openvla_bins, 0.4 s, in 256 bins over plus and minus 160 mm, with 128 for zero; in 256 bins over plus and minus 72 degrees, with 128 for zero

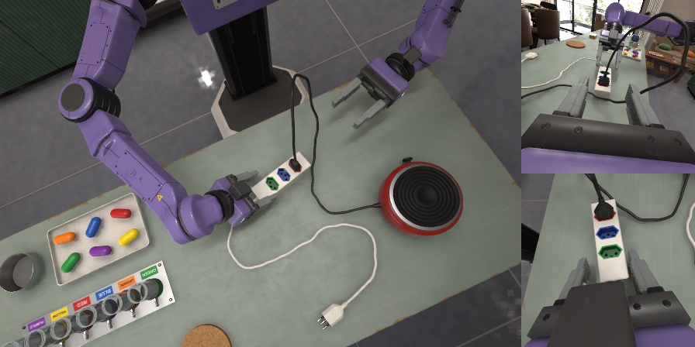R 2 33 675, 63 -24 74, 61 75 -27, 62. L 192 -136 625, -76 65 4, -62 -74 25, 58. Camera 1519, -10 -27 -96

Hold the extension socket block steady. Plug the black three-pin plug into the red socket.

113 107 94 128 128 128 168 128 128 128 128 128 128 157
